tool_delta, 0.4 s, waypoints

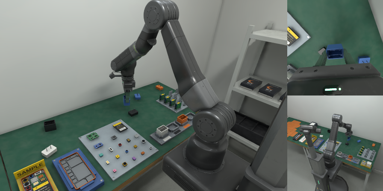R -65 557 960, 0 100 0, -19 0 98, 51. Base. Camera 643, 3 48 87, 100 -6 0

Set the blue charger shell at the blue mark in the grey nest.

R347442487500500550490 B500500500
